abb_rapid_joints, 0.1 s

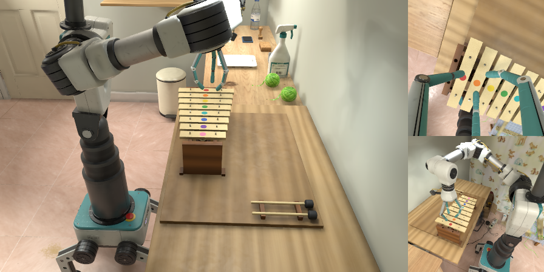R joints 120 15 -99 100 -69 81 1, 428 94 177, 0 4 -100, -15 -99 -4, 53, tips 0 -36 199, 27 16 199, -27 16 199. Torso joints 251. Base. Camera 433 -977 699, -2 82 -57, 100 3 0
MoveAbsJ [119.6,15.2,-99.0,100.4,-69.3,81.5,0.7], vmax, fine, tool0;
g_MoveTo 52.7;
Set_thumb [0.0,-35.6,199.0];
Set_index [27.0,15.8,199.2];
Set_middle [-27.1,15.9,198.9];
Set_torso [251.4];
Set_base [0.0,0.0,0.0];

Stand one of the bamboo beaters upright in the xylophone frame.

MoveAbsJ [121.1,23.7,-102.5,100.5,-69.3,82.0,8.5], vmax, fine, tool0;
g_MoveTo 55.4;
Set_thumb [0.0,-34.1,199.1];
Set_index [29.2,16.8,199.6];
Set_middle [-29.0,16.8,199.3];
Set_torso [252.3];
Set_base [-0.1,0.1,0.0];
